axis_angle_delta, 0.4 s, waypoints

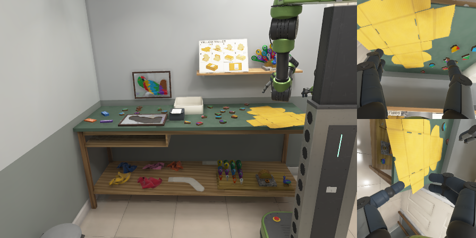R 453 -76 210, 67 24 -70, 66 24 72, 44, tips 0 -31 129, 12 30 130, -12 30 130. L 564 111 254, 37 0 -93, 0 100 0, 126, tips 0 75 145, 12 -74 147, -12 -74 147. Base. Camera -1294 616 703, 94 10 -33, 10 -99 -4

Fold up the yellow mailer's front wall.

right position: 0.0 0.0 0.0; rotation: -0.98 -0.17 0.10 0.1; gripper: 4.4; thumb: 0.0 0.0 0.0; index: 0.0 0.0 0.0; middle: 0.0 0.0 0.0
left position: 0.0 0.0 0.0
base: 2.0 -10.0 8.4
